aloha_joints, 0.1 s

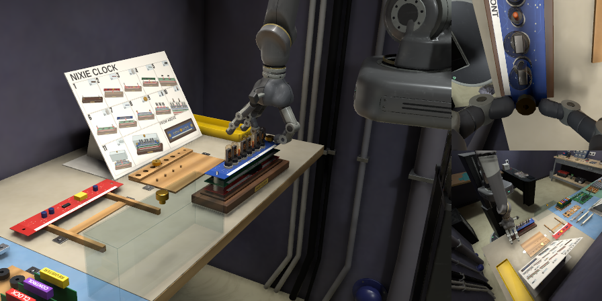R joints 28 36 3 135 -13 11 5, 384 -151 89, 0 0 -100, 92 -38 0, 29, tips 0 -28 157, 30 116 164, 0 25 160, -30 112 167. Torso joints 890. Base. Camera 136 1078 541, 27 -89 -36, -95 -30 3
[0.486, 0.620, 0.052, 2.365, -0.235, 0.185, 0.087, 0.19, 0.000, -0.028, 0.157, 0.030, 0.116, 0.164, 0.000, 0.025, 0.160, -0.030, 0.112, 0.167, 0.890, 0.000, 0.000, 0.000]

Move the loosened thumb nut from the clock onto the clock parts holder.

[0.467, 0.622, 0.033, 2.364, -0.164, 0.182, 0.171, 0.20, 0.000, -0.027, 0.158, 0.030, 0.123, 0.158, 0.000, 0.025, 0.160, -0.030, 0.118, 0.163, 0.890, 0.000, 0.000, 0.000]
